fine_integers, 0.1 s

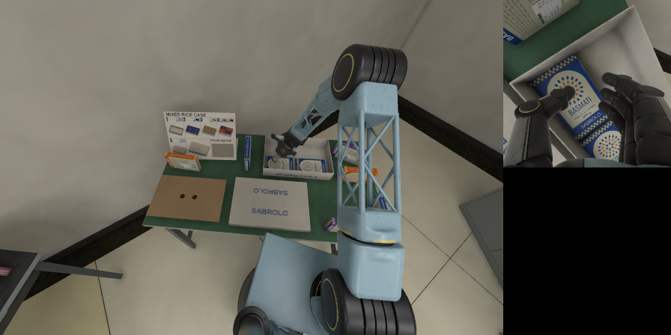R 725 290 97, 26 23 -94, 91 -39 16, 44, tips 0 -34 175, 30 34 178, 0 34 178, -30 34 177. Base. Camera 7 227 1020, 52 17 -84, 32 -95 0
72522,29038,9669,-25201,-17166,-5490,4438,0,-3368,17503,3034,3428,17765,0,3399,17786,-3034,3431,17748,0,0,0

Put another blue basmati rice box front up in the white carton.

72154,29491,10600,-25510,-15477,-6773,4927,0,-3771,17668,3034,3496,17840,0,3509,17862,-3034,3549,17823,1,-1,-1
